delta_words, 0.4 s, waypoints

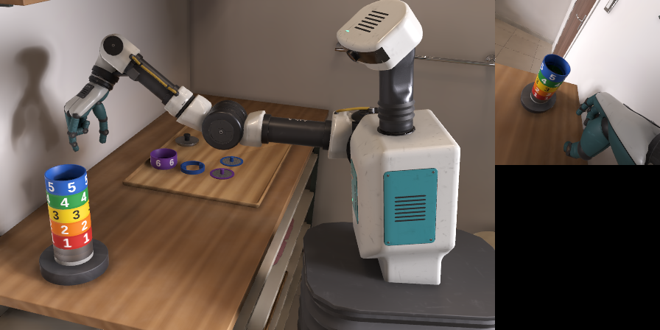R -360 506 1197, 2 100 1, -71 2 -71, 37, tips 15 10 125, 15 81 126, 7 43 74, -10 40 66, -22 39 59. Base. Camera 1543, 2 42 91, 100 -4 0

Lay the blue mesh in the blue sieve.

R right 33 down 41 away 116 tipaway 1 cw 1 tipright 1 close 22t500514499i500485500m500500499r500500500l500500500 B500500500
